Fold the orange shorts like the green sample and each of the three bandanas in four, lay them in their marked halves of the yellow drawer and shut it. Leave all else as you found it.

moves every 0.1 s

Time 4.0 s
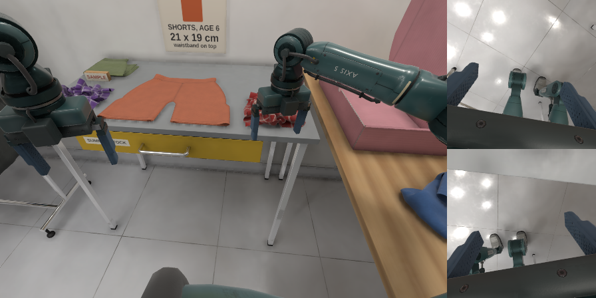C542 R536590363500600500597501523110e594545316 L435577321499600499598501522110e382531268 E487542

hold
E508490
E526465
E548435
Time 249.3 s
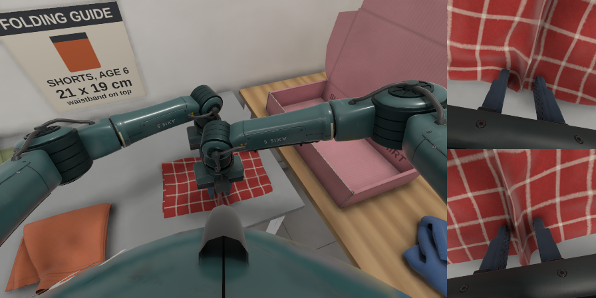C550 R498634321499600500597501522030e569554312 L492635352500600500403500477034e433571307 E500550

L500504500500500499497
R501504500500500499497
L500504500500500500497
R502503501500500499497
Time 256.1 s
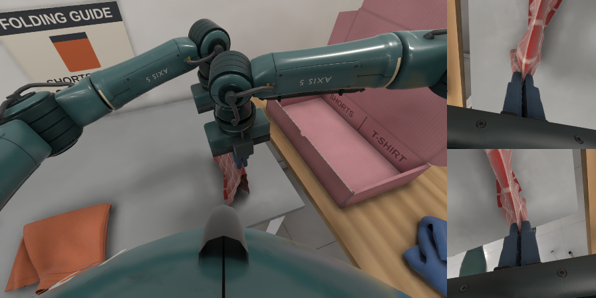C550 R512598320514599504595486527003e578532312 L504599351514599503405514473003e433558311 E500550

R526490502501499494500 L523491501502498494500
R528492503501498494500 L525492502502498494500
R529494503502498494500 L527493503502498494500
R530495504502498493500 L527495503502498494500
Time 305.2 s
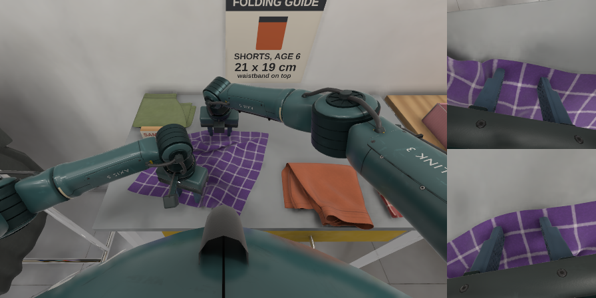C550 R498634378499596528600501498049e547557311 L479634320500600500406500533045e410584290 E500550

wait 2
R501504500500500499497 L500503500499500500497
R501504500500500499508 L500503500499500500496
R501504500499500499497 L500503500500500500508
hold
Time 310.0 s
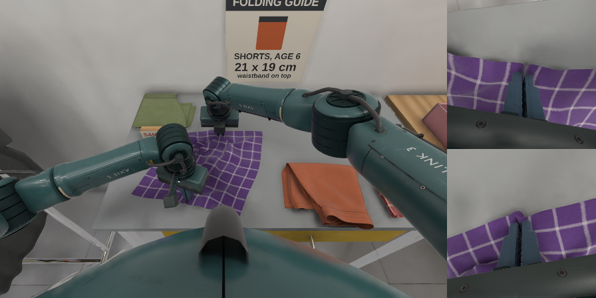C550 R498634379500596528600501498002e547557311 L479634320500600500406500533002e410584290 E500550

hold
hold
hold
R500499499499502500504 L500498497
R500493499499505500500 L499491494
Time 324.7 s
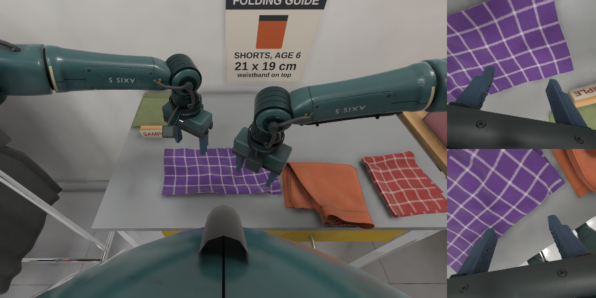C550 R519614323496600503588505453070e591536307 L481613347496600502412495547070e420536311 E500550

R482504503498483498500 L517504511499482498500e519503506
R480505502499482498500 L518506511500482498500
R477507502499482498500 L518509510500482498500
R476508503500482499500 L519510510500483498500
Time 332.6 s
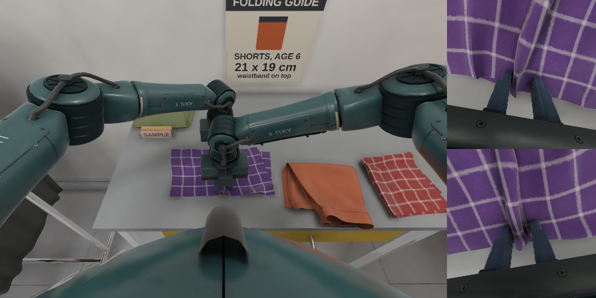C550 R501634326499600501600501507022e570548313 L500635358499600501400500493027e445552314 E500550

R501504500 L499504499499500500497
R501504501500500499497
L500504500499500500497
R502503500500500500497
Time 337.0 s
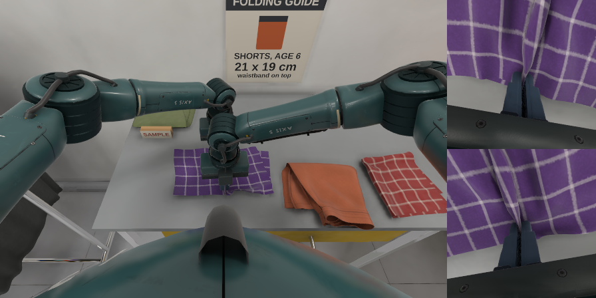C550 R502632325500600501600500507003e570547313 L500633357500600500400500494003e444552313 E500550

R500477500 L500477500
R501474499 L500474500
R501472499 L500472500
R501472500499499499500 L500471500500499499500
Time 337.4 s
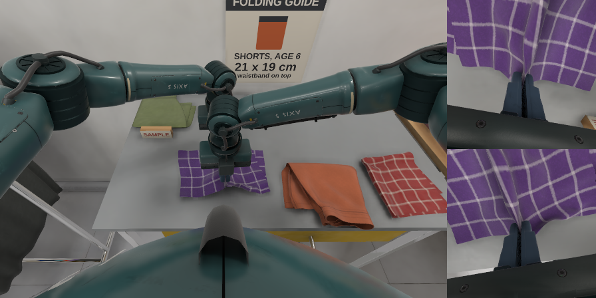C550 R502622325500600501600500507003e572541313 L500623357500600501400500494003e442546314 E500550

R501472500 L502472500
R504471501500499497500 L503471501500499498500
R507470501500498496500 L504470501500498496500
R509471501500497496500 L506470502500497496500
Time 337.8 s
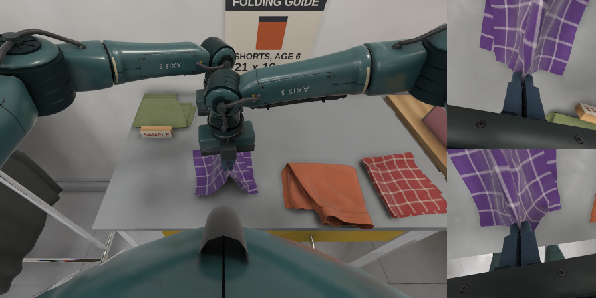C550 R504608326504600501599496510003e573534313 L501609358504600501401504491003e439539315 E500550

R511472502500497496500 L508471503500497496500
R513474503500498496500 L510475503500497496500
R515477503500498495500 L510478503500497496500
R516482502500497494500 L511482502500497495500
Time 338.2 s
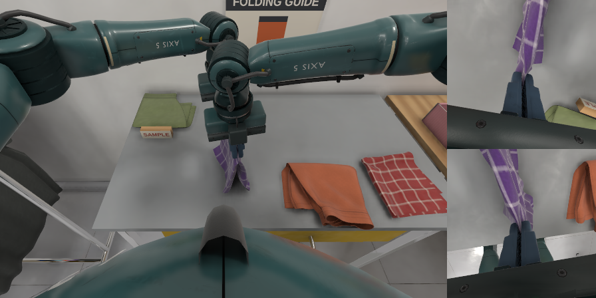C550 R510597327510599502599489514003e576528312 L505598359510600501401510486003e439535315 E500550

R517485503501496494500 L513485503501496494500
R519488503501495493500 L515488503502495493500
R522488503501495493500 L517489503502495493500
R524489503501495492500 L518490502502495492500
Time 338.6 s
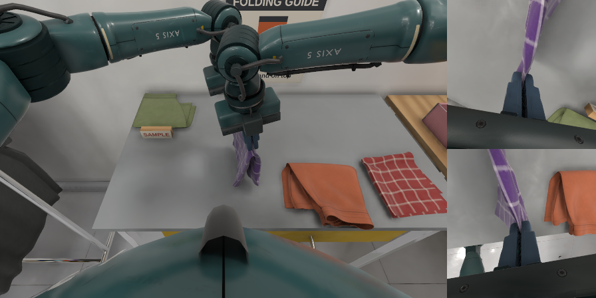C550 R519592329520598505596480520003e579523310 L512593360519598504404520480003e439533314 E500550

R526490504502495492500 L520490503502495492500
R528492504502495492500e513488493 L522492503502495493500
R530493504501495493500 L524493503502495493500
R531495503501495493500 L525495503502495493500
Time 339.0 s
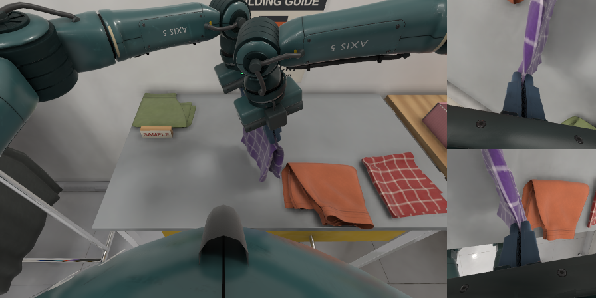C550 R531588330529595509591469527003e584518308 L522589361529595509408531474003e442533315 E500550

R529497503501496493500 L524496503502495493500
R523498503501497495500 L518498502501496495500
R517499502501498496500 L512499502501497497500
R509499501 L507500501501499498500
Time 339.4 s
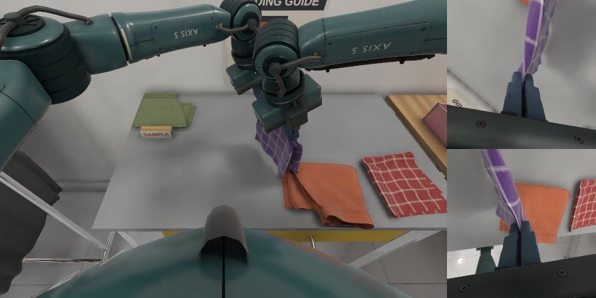C550 R540588332535593512588463530003e590517305 L529589361535593511412537470003e446534315 E500550

R503500500
hold
hold
hold
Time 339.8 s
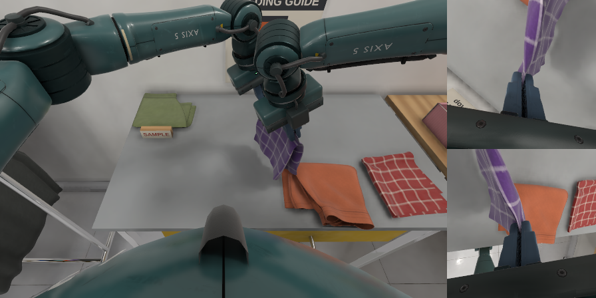C550 R540588332536593512588462530003e590517305 L529589361535593512412537470003e446534315 E500550

hold
hold
hold
hold
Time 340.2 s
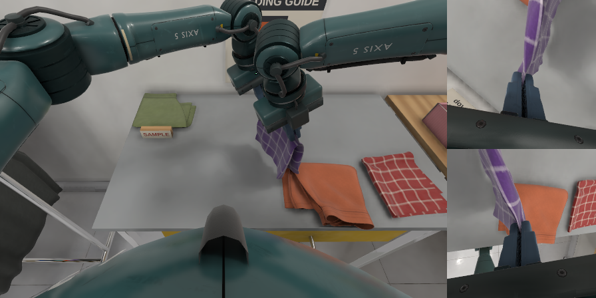C550 R540588332536593512588462530003e590517305 L529589361535593512412537470003e446534315 E500550

hold
hold
hold
hold
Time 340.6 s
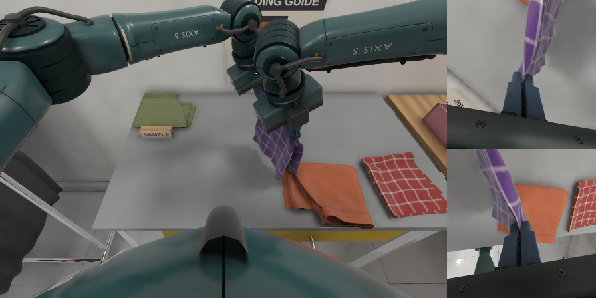C550 R540588332536593512588462530003e590517305 L529589361535593512412537470003e446534315 E500550

hold
hold
hold
hold
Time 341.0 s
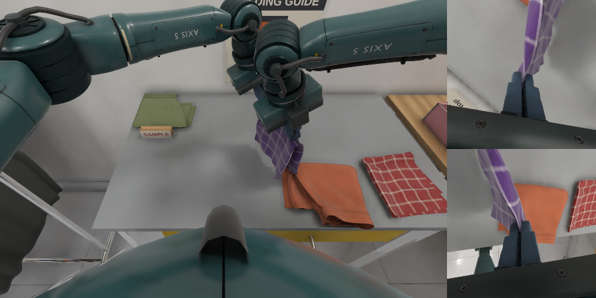C550 R540588332536593512588462530003e590517305 L529589361535593512412537470003e446534315 E500550

hold
hold
hold
hold
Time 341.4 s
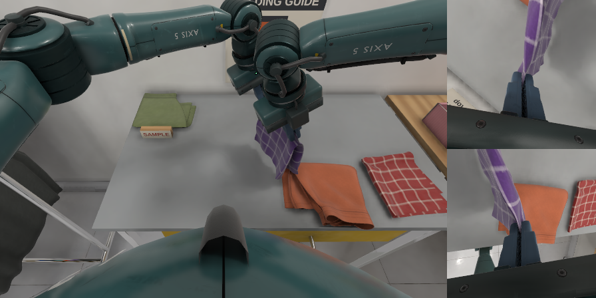C550 R540588332536593512588462530003e590517305 L529589361535593512412537470003e446534315 E500550

hold
hold
B500499500
B501497498
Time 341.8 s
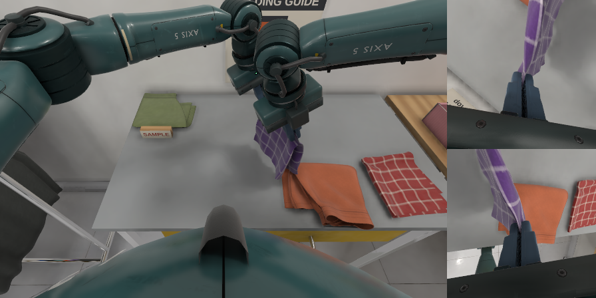C550 R540588332536593512588462530003e590517305 L529589361535593512412537470003e446534315 E500550

B501493496
B502489493
B502484491
B503481489
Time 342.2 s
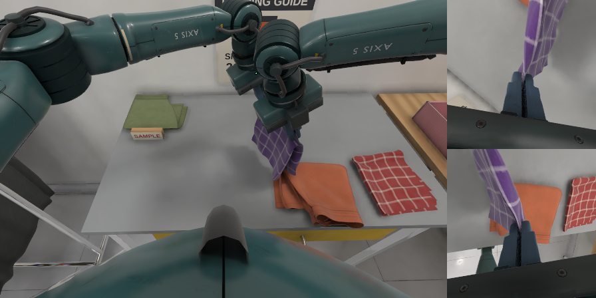C550 R540588332536593512588462530003e590517305 L529589361535593512412537470003e446534315 E500550

B504478488
B504475486
B504472484
B505469482
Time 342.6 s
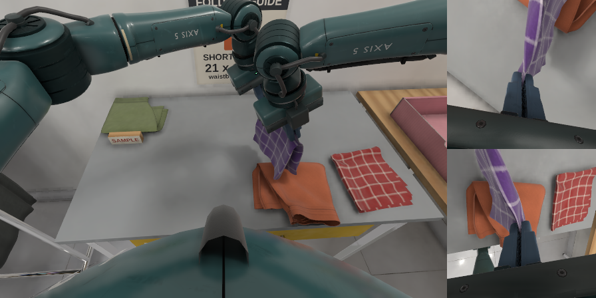C550 R540588332536593512588462530003e588517305 L529589361535593512412537470003e444534314 E500550

B505467481
B506464479
B506463478
B506462478
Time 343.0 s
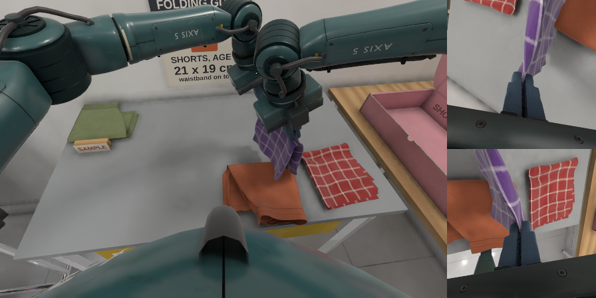C550 R540588332536593512588463530003e588517305 L529589361535593512412537470003e443534314 E500550

B505461478
B506461478
B506460477
B506461477
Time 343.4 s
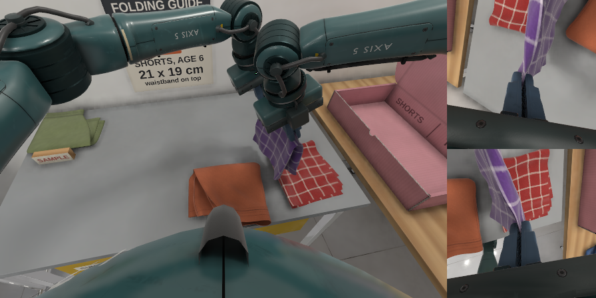C550 R540588332536593512588462530003e587517305 L529589361535593512412537470003e443534314 E500550

B506461478
B506463479
B505464480
B505466480
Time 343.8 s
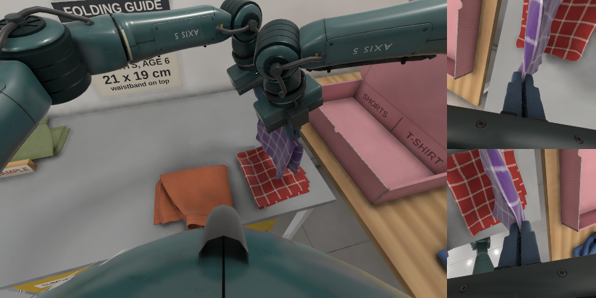C550 R540588332535593512588463530003e588517305 L529589361535593512412537470003e443534314 E500550

B505468481
B505471483
B504474485
B504477487
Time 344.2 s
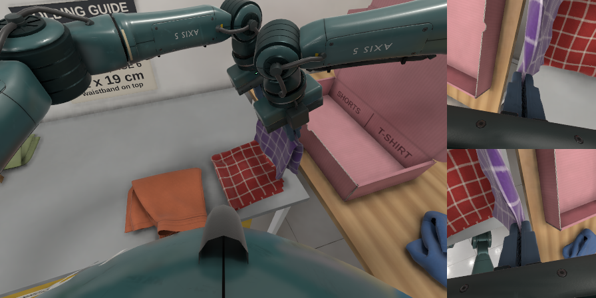C550 R540588332535593512588463530003e589517305 L529589361535593512412537470003e444534314 E500550

B503480489
B503484491
B502487492
B501491495
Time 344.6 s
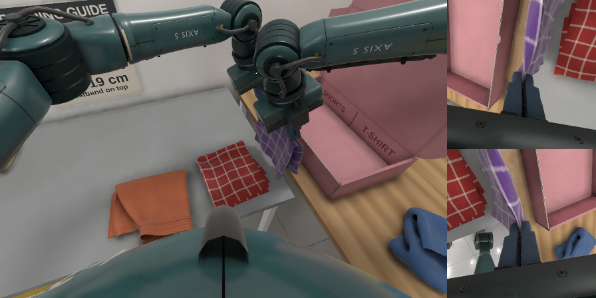C550 R540588332536593512588463530003e590517305 L529589361535593512412537470003e445534314 E500550

B501495497
hold
hold
hold
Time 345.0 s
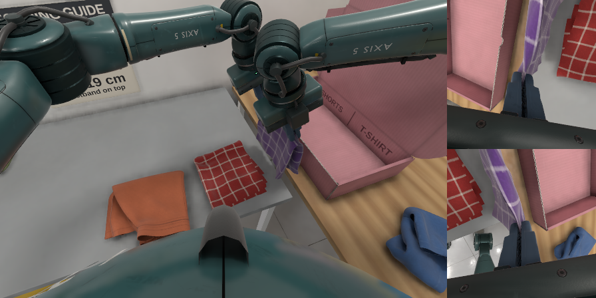C550 R540588332536593512588462530003e590517305 L529589361535593512412537470003e446534315 E500550

hold
hold
hold
R500500500 L500500500
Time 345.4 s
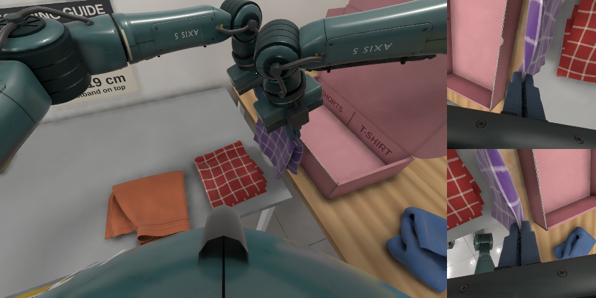C550 R540588332536593512588462530003e590517305 L529589361535593512412537470003e446534315 E500550

hold
hold
hold
hold
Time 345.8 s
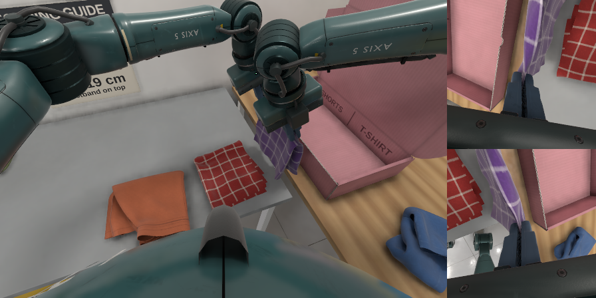C550 R540588332536593512588462530003e590517305 L529589361535593512412537470003e446534315 E500550

hold
hold
hold
hold
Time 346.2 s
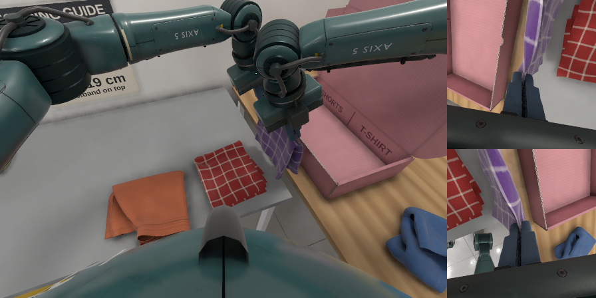C550 R540588332536593512588462530003e590517305 L529589361535593512412537470003e446534315 E500550

hold
hold
hold
hold
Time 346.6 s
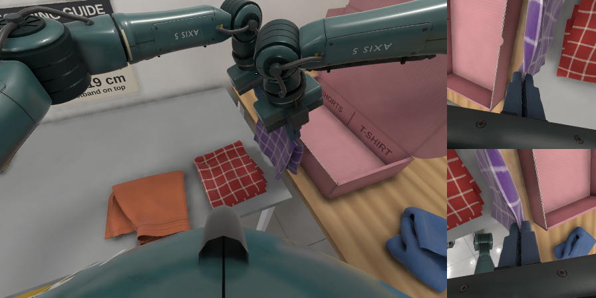C550 R540588332536593512588462530003e590517305 L529589361535593512412537470003e446534315 E500550

hold
hold
hold
hold
R500505500 L500503500
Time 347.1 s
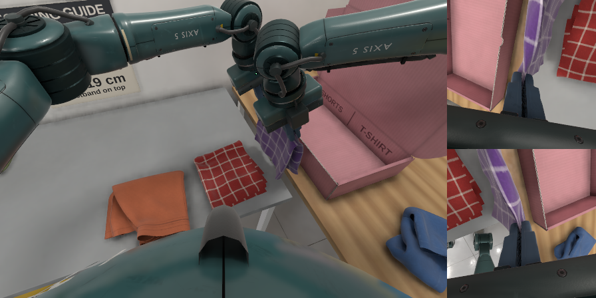C550 R540588332536593512588462530003e590517305 L529589361535593512412537470003e446534315 E500550

R500510500500500499500 L499507501500500499500
R499516501501500498500 L499512501501500498500
R498519501501500497500 L498515501501500497500
R497519500501500497500 L498514500501500497500
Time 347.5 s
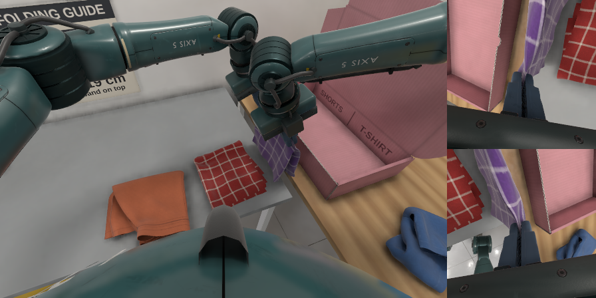C550 R539594332538592513587460530003e588520307 L529593362538592512413540470003e444537315 E500550

R496516499501500497500 L497512499502500497500
R492512498501500497500 L493510498502500497500
R487509496501500497500 L488507496501500497500
R481506494502500497500 L482505494501500497500
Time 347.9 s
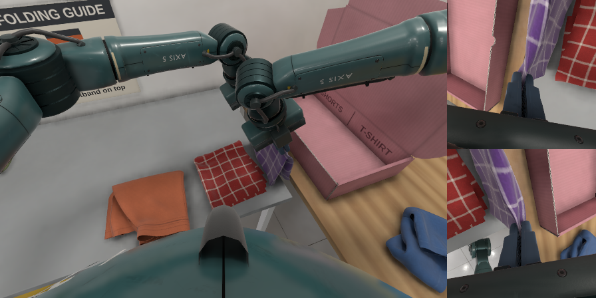C550 R536599331542590514585456529003e582523309 L526597361541590514415544471003e438540314 E500550

R478505492502500497500 L478504492501500496500
R476504491501500497500 L475504491501500496500
R475505492501500497500 L475504492501500497500
R477506493501500497500 L477506493501500497500
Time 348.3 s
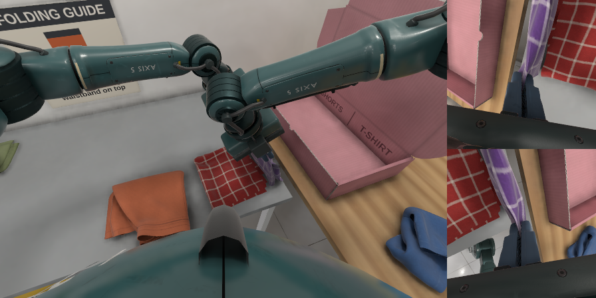C550 R526601328546587516583451528003e571525313 L516599357546587516418549472003e425542312 E500550

R480508493501500497500 L480508493501500497500
R481510493501500497500 L482511494501500497500
R482511494501500496500 L482513494501500497500
R483512494501500496500 L483514494501501496500
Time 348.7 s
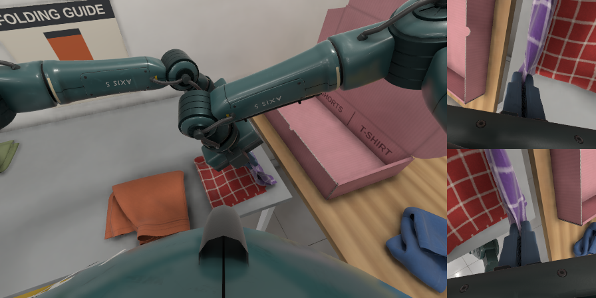C550 R518605325550585517580447528003e559529314 L508603355550585517420553472003e415545309 E500550

R484513494501500497500 L484515494501501496500
R485514495501500498500 L485515495501500497500
R485514496501500498500 L485516495
R486514495501500498500 L485515495501500499500
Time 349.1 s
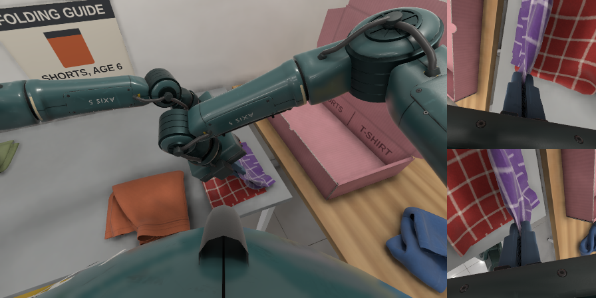C550 R511611322554582518578443527003e550534314 L501610352554582518422557473003e408549305 E500550

R486514495 L485516496501500498500
R486514496501500499500 L486516496
R487515496501500498500 L486518495500500498500
R487516495 L487518496
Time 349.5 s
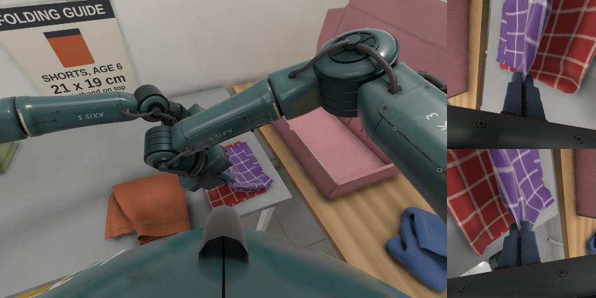C550 R505617320556581519576441526003e542539313 L495617350556581519424559474003e402553301 E500550

R488516495501500499500 L488518496501500498500
R489515496501500499500 L488518497
R490514497 L490517496501500499500e494505494
R492512498500499499500 L492513497
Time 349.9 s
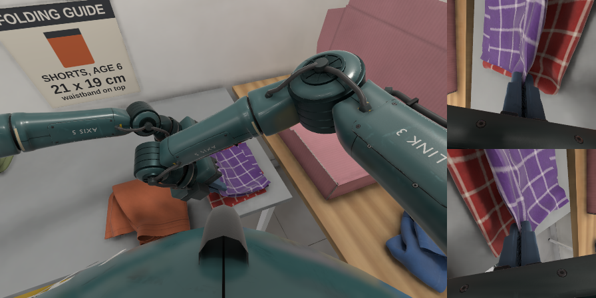C550 R501624319557580519575439525003e535544311 L490625348558579520425561475003e399556297 E500550

R495508499 L495509499500500499500
R498504499500500499500
L499501500
hold
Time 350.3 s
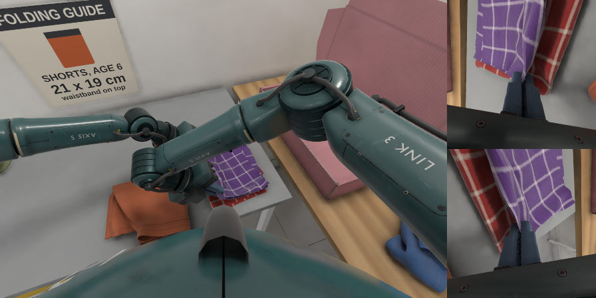C550 R499626318558579520574438526003e533546310 L489627348558579519425561474003e398558297 E500550

R500500500
hold
R497502499 L498502499
R495504498 L496503499
hold
